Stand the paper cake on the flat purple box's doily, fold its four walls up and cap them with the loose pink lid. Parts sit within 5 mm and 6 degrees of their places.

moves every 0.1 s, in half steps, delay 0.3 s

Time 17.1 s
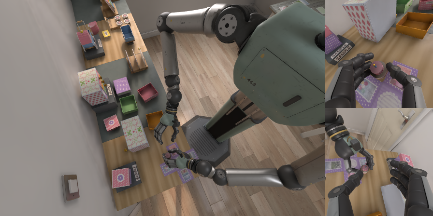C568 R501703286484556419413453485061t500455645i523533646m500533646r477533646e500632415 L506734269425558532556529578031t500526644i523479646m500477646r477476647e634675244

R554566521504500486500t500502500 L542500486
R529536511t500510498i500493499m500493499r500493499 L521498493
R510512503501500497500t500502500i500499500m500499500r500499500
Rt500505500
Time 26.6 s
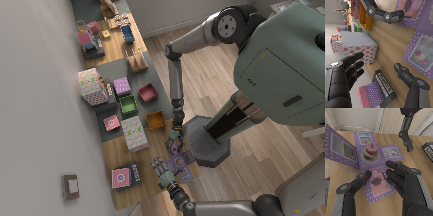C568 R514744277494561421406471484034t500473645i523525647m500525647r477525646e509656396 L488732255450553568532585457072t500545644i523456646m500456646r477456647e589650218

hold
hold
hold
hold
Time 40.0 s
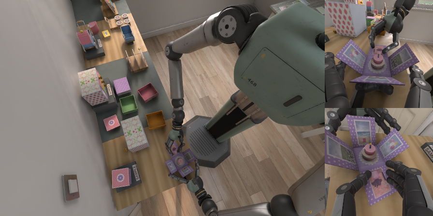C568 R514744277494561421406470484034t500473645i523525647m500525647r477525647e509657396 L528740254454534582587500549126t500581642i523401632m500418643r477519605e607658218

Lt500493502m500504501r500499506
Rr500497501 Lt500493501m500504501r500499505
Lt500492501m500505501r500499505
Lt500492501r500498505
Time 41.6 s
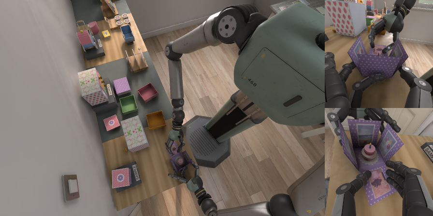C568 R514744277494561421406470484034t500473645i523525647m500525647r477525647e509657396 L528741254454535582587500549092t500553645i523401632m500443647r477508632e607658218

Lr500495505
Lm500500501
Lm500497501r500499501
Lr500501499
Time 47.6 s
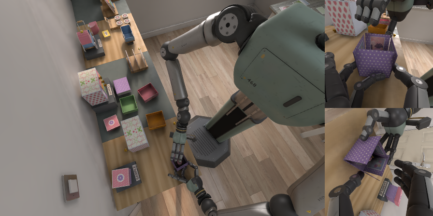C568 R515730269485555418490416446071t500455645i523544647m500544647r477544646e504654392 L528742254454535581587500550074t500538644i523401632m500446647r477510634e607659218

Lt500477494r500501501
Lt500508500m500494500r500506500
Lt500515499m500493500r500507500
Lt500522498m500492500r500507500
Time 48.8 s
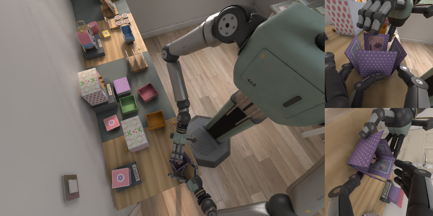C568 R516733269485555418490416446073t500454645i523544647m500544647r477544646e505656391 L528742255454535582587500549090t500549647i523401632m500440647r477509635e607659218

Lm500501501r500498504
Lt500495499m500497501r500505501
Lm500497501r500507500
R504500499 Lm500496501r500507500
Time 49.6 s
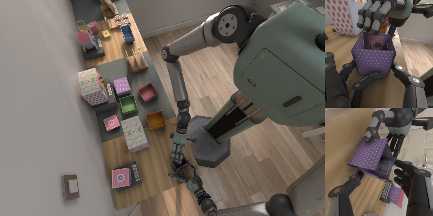C568 R516733268485555418490416446073t500454645i523544647m500544647r477544646e505656391 L528742254454535582587500549079t500537647i523401632m500440648r477507636e607658218

R508500493
R505500496
Rt500501500
hold
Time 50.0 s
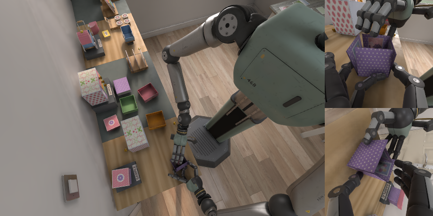C568 R517733267485555418490416446073t500453645i523544647m500544647r477544646e506657390 L528742254454535582587500549081t500537646i523401632m500438648r477512635e607658218

hold
Lt500503500m500511501r500493500
Lt500505500m500517502
Rt500501500 Lt500506500m500516502
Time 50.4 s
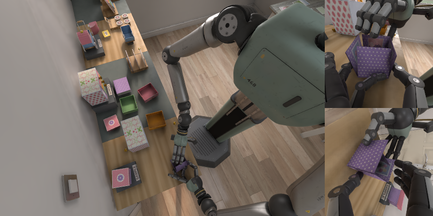C568 R517733266485555418490416446073t500454645i523544647m500544647r477544646e506657389 L528742254454535582587500549081t500537646i523401632m500438648r477512635e607658218

Lt500503500m500516501r500492502
Lt500499500m500516501r500490504
Rt500502500 Lt500494499m500516500r500490506
Lt500490499m500516500r500494505
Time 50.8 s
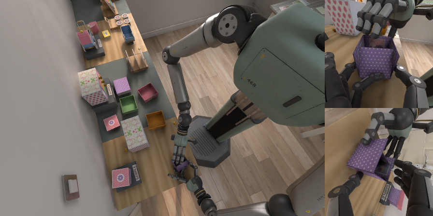C568 R517733266485555418490417446073t500453645i523544647m500544647r477544646e506657389 L527742254454535582587500549076t500542646i523401632m500447649r477507634e607658218

hold
Lt500494500r500503502
Lt500490500r500507500
Lt500487499
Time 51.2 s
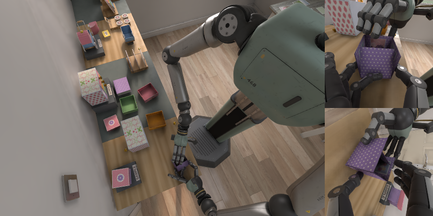C568 R517733266485555418490417446073t500454645i523544647m500544647r477544646e506657389 L528742254454535582587500549075t500542646i523401632m500450649r477504634e607658218

Lt500482498r500506500
Lt500501500m500492500r500501502
Lt500511499m500490499r500495504
Lt500522498m500489499r500490505
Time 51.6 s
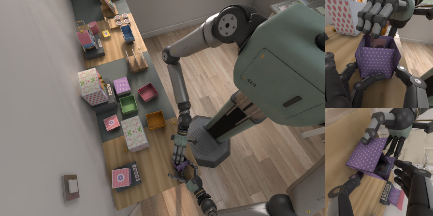C568 R517733266485555418490417446073t500454645i523544647m500544647r477544646e506657389 L528742254454535582587500549074t500542647i523401632m500450649r477510634e607658218

Lt500522497r500491503
Lt500508499m500501500r500493501
Lt500497500m500505501r500493500
Lt500493501m500506501r500492501
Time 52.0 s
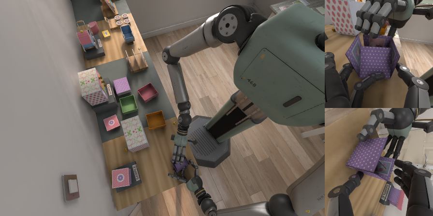C568 R517733266485555418490416446073t500454645i523544647m500544647r477544646e506657389 L528742254454535582587499549096t500554646i523401632m500439648r477508636e607659218

Lm500509501r500493502
Lm500510501r500496504
Lm500510501r500503502
Lt500499500m500506501r500507500
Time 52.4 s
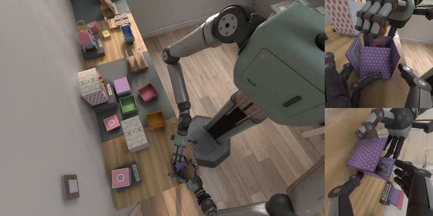C568 R517733266485555418490416446072t500454645i523544647m500544647r477544646e506657389 L528742254454535582587499549095t500555646i523401632m500442649r477503635e607658218

Lm500502500r500507500
Lm500496500r500507500
Lm500491499r500504501
R504500499t500501501 Lm500491499r500499501
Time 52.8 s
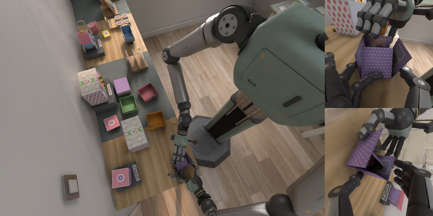C568 R517733266485555418490416446072t500454645i523544647m500544647r477544646e506657389 L528742254454535582587500549087t500554646i523401632m500450650r477506635e607658218

R505500496 Lm500496499r500493502
R507502495 Lm500501500r500493500
R507502495 Lr500493500
R506500498 Lm500505501r500493500
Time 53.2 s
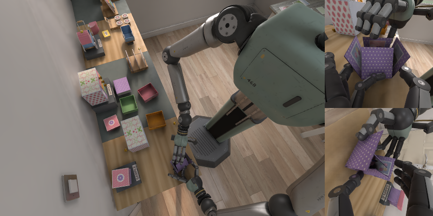C568 R518733266485555418490416446072t500455645i523544647m500544647r477544646e506657389 L528742254454535582587500549095t500554646i523401632m500441649r477511635e607658218

Lm500507501r500492503
Lm500508501r500492505
Rt500500499 Lm500506500r500497504
Lt500493499m500499498r500500503
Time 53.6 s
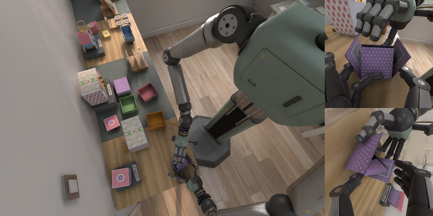C568 R519734265485555418490416446072t500455646i523544647m500544647r477544646e507658388 L528742254454535582587499549092t500553646i523401632m500443649r477505634e607659218

Lt500481499m500501498r500503502
Lm500506499r500506500
Lt500474498m500509500r500507500
Lt500474496m500512500r500506500
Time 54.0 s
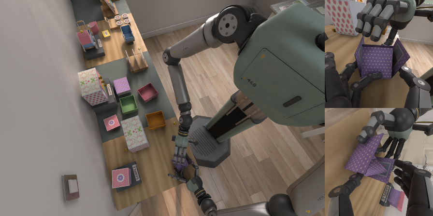C568 R519734265485555418490416446073t500454645i523544647m500544647r477544646e507658388 L528742254454535582587500549085t500551645i523401632m500448648r477503636e607658218

Lt500474495m500516500r500502500
Lt500474494r500497500
Lt500476493r500493500
Rt500499500 Lt500478493
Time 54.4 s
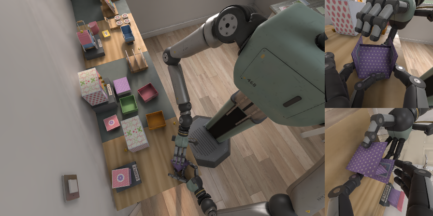C568 R519734265485555418490416446072t500455645i523544647m500544647r477544646e507658388 L528742254454535582587500549074t500535645i523401632m500444647r477511636e607658218

hold
hold
hold
hold
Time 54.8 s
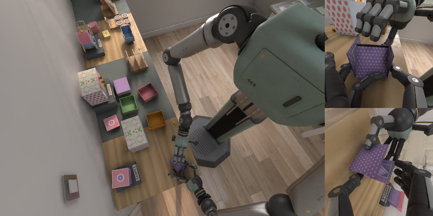C568 R519734265485555418490416446072t500455645i523544647m500544647r477544646e507658388 L528742254454535582587500549073t500530644i523401632m500438646r477506634e607658218

hold
L501496504
hold
hold
hold
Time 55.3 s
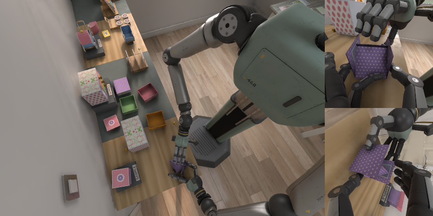C568 R519734265485555418490416446072t500454645i523544647m500544647r477544646e507658388 L528742254454535582587500549073t500529644i523401632m500438646r477506634e607659218

R496494508t500496501i500503500m500503500r500503501e490490501
R491484518t500491501i500506500m500506500r500506501
R483466529t500489500i500510500m500510500r500509500
R477446538t500489500i500511500m500511500r500511500
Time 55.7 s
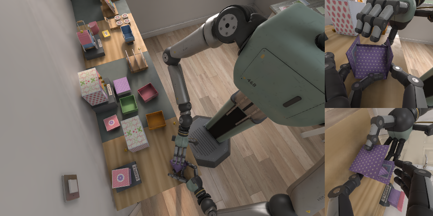C568 R519734265485555418490416446072t500454645i523544647m500544647r477544646e507658388 L528742255454535582587500549073t500529644i523401632m500438646r477506635e607659218

R474428541499504496500t500489500i500511500m500511500r500511500 L503498501
R475414538497512492500t500492500r500508500
R476404528497526484500
R474402517496540476500t500498499e488470527
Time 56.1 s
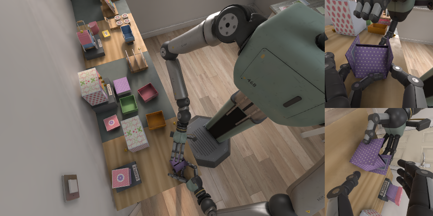C568 R515727271485555418490416446091t500445645i523553647m500553647r477553647e503652394 L528742255454535582587500549073t500529644i523401632m500437646r477505635e607658218

R462416519497546473500
R445438525497546473500
R429460533495546472500
R416478540495546472500
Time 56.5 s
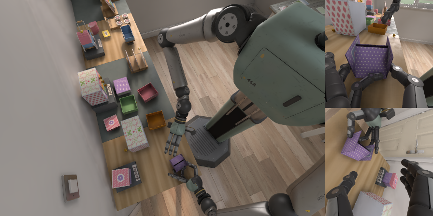C568 R509707277476555420470418452104t500438645i523560647m500560647r477560647e500643404 L528742255454535582587500549073t500529644i523401632m500437646r477505635e607659218

R405490544495546474500
R399496546495548474500
R396498549496548472500
R398498548496546472500e480454509
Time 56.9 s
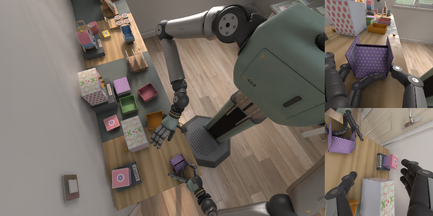C568 R493697284462560429439426470105t500438645i523560647m500560647r477560647e498636409 L528742255454535582587500549073t500529644i523401632m500437646r477505635e607659218

R398496548496548472500
R399496546496548472500
R396496547496548472500
R398498548496546472500
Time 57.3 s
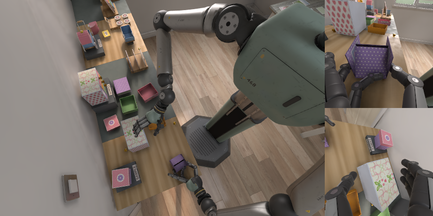C568 R470697295453567442420441497105t500437645i523560647m500560647r477560647e494626413 L528742255454535582587500549073t500529644i523401632m500437646r477505635e607659218

R398498548496546472500
R398498548496548472500
R401504545496548472500e476502462
R402512542497548473500e477512453
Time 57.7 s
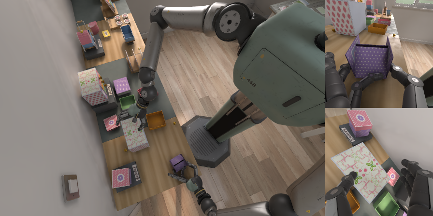C568 R447697305450575457413459528105t500437645i523560647m500560647r477560647e491621412 L528742255454535582587500549073t500529644i523401632m500437646r477505635e607659218

R414536538497546473500e489544443
R428566531497544473500e497566431
R451596523497538478500e508580425
R469606513499532484500e518582424
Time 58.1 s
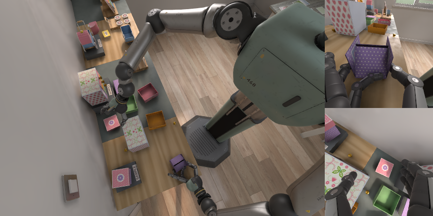C568 R424699316455585472423479560105t500437645i523560647m500560647r477560647e487622405 L528742255454535582587500549073t500529644i523401632m500437646r477505635e607659218

R486594509500524487500e519568434
R494564506499516492500e515542452
R499532504e507520472
R503508501
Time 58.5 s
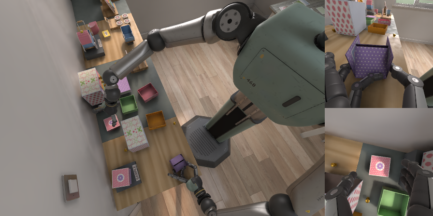C568 R412718321464591481441494580105t500437645i523560647m500560647r477560647e489638390 L527742255454535582587500549073t500529644i523401632m500437646r477505635e607659218

hold
hold
hold
hold
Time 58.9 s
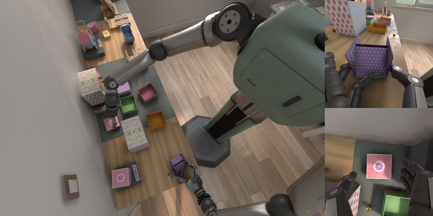C568 R411727322467593483446496584105t500437645i523560647m500560647r477560647e491643384 L528742255454535582587500549073t500529644i523401632m500437646r477505635e607658218

R495522498e504516475
R490550495e506524458
R489562493
R487556494
R492546494
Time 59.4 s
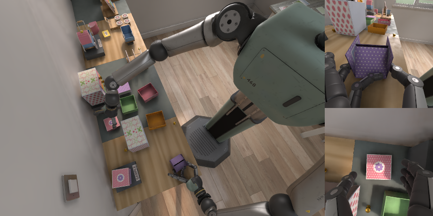C568 R410729322467593483446496584105t500437645i523560647m500560647r477560647e491645383 L528742255454535582587500549073t500529644i523401632m500437646r477505635e607659218

R497536497
R499518498501500502500
hold
hold
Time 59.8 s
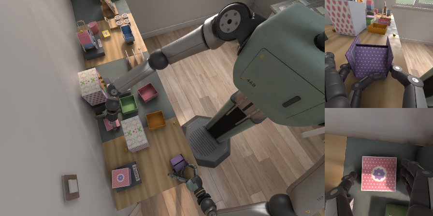C568 R408742320467593483446496584105t500437645i523560647m500560647r477560647e491647373 L527742255454535582587500549073t500529644i523401632m500437646r477505635e607659218

hold
Rt500503500r500499499
Rt500507500i500496499m500496499r500496499
Rt500510501i500493500m500493500r500493500
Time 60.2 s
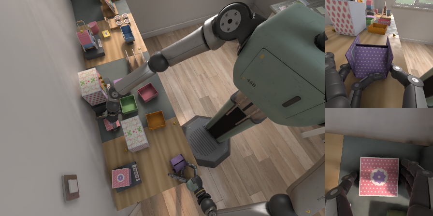C568 R407745320467593483446496584105t500438645i523560647m500560647r477560647e491648370 L528742255454535582587500549073t500529644i523401632m500437646r477505635e607659218

Rt500511500i500490499m500490499r500491500
Ri500489500m500489500r500489500
Rt500506500i500495500m500495500r500495500
Rt500493500i500501500m500500501r500495500
Rt500498500i500498500m500498500r500499500
Rt500503501i500496500m500496500r500498500
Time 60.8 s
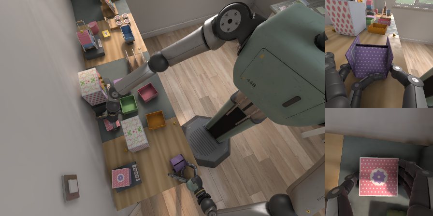C568 R407745320467593483446496584086t500447645i523552646m500551646r477551646e491648370 L528742255454535582587500549073t500529644i523401632m500437646r477505635e607659218

Rt500510500i500492500m500492499r500494500
Rt500510500i500492500m500493500
Rt500510500i500492500m500492500r500494500
hold
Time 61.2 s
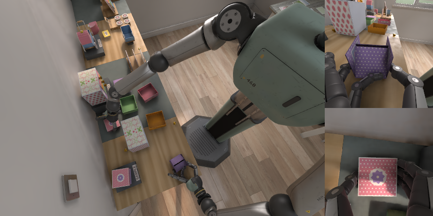C568 R407745320467593483446496584086t500445645i523549646m500549646r477547646e491648370 L528742255454535582587500549073t500529644i523401632m500437646r477505635e607659218

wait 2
R503482501
R504462501
R503440497499498503500
R504422492496494506500t500510500i500499500r500495500
R504402480490488514500e504486560
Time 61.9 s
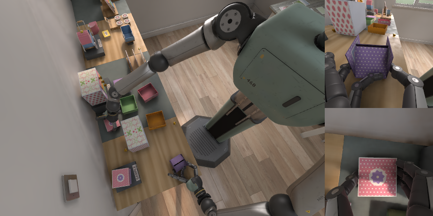C568 R407744320467593483446496584084t500446645i523546646m500548646r477546646e491648371 L527742255454535582587500549073t500529644i523401632m500437646r477505635e607659218

R506388468484482522500e505482568
R508380461481476526500e506480566
R513382459483474525500e507480557
R535396450486466522500e503480546
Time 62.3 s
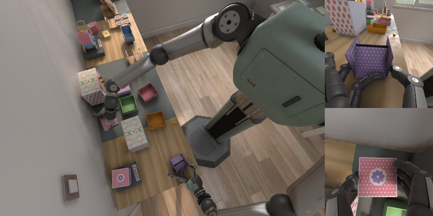C568 R407727318462590478443495582084t500446645i523544646m500548646r477546646e492646382 L527742255454535582587500549073t500529644i523401632m500437646r477505635e607659218

R559414439491456516500
R584450437499450509500
R599482436505450502500
R609500437509450497500
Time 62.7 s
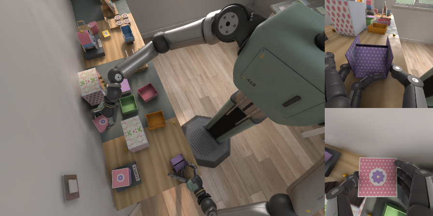C568 R410702308453578460428492569084t500447645i523544646m500548647r477546646e494641396 L528742255454535582587500549073t500529644i523401632m500437646r477505635e607659218

R609504437511450496500
R611506436514448497500e484502459
R610506439514450497500
R610506439513450495500
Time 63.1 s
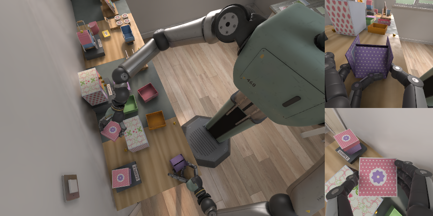C568 R431696294468578447408488538084t500447645i523544646m500548647r477546646e493640397 L528742255454535582587500549073t500529644i523401632m500437646r477505635e607659218

R611506436511448496500
R611506436511448496500
R612506438513450495500e479494414
R609512443514456497500e470474419
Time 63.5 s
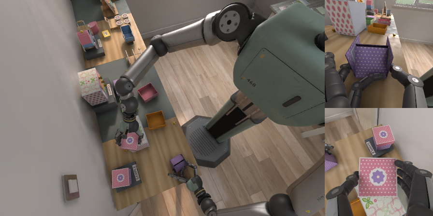C568 R455698280490584447401488500084t500447645i523544646m500548647r477546646e490642387 L528742255454535582587500549073t500529644i523401632m500437646r477505635e607659218

R611520447512460498500e477476421
R612532457510466499500e490488429
R613544467509474501500e506508439
R610554476507484502500
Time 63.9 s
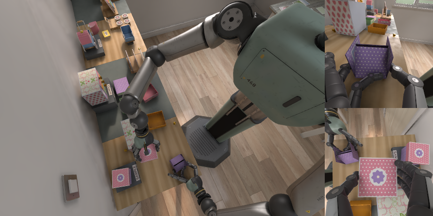C568 R480701266511589455408492463084t500447645i523544646m500548647r477546646e486640371 L528742255454535582587500549073t500529644i523401632m500437646r477505635e607659218

R609560483505490502500
R595554488505492502500
R575542491503494501500
R543524496
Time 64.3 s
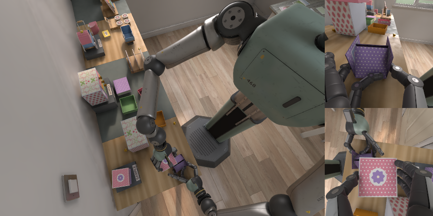C568 R504710259518592465417495444084t500447645i523544646m500548647r477546646e487642358 L528742255454535582587500549073t500529644i523401632m500437646r477505635e607659218

R515508501500500500500
hold
hold
hold
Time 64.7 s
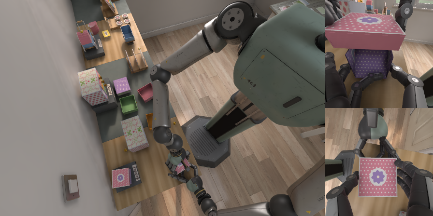C568 R520720256519593468420496441084t500447645i523544646m500548647r477546646e493648352 L528742255454535582587500549073t500529644i523401632m500437646r477505635e607659218

hold
hold
R499498503
hold
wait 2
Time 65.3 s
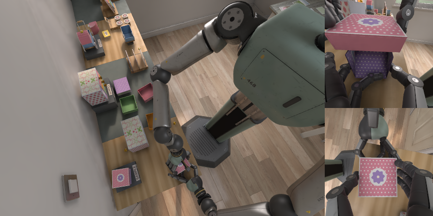C568 R520720256519593468420496441084t500447645i523544646m500548647r477546646e493649352 L528742255454535582587500549073t500529644i523401632m500437646r477505635e607659218

R503508503492500496500
R504518505485502493500
R505522507487502494500
R501520504
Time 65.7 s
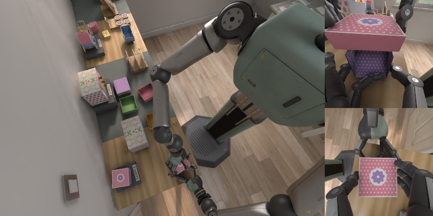C568 R520720256519592467420495441084t500447645i523544646m500548647r477546646e493648352 L528742255454535582587500549073t500529644i523401632m500437646r477505635e607659218

R501520502
R503520501
R503518501
R501516502
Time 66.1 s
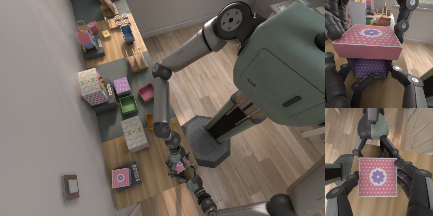C568 R520725257522589461419494442084t500447645i523544646m500548647r477546646e495651359 L528742255454535582587500549073t500529644i523401632m500437646r477505635e607659218

R501512502
R503510501
Ri500497501m500492500
hold
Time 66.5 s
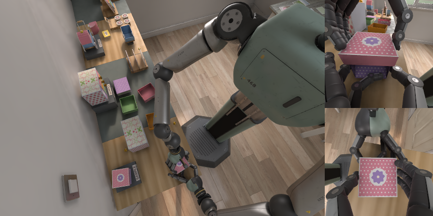C568 R520729257522589461419494442084t500447645i523544646m500548647r477546646e496653359 L528742255454535582587500549073t500529644i523401632m500437646r477505635e607659218

hold
Lt500519501m500499502r500511491
Lt500524500m500503503
Lt500524500m500505503
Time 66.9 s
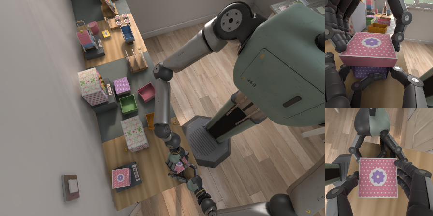C568 R520730257522589460419494442084t500447645i523544647m500548647r477546646e496653359 L528742255454535582587500549073t500529644i523401632m500437646r477505635e607659218

Lt500522499m500503503
Lt500512500m500500502
Lt500507501m500497500r500501499
Lt500504501m500490497
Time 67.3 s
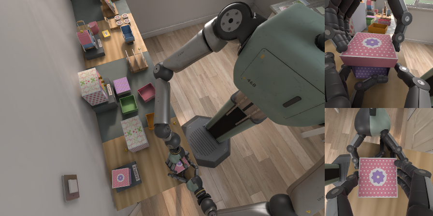C568 R520730257522589460419494442084t500447645i523544647m500548647r477546646e496653359 L527742255454535582587500549094t500549645i523401632m500437648r477515626e607659218

Lt500502501m500484494
Lm500488496
Lt500502500m500495499
Lt500503500m500501501
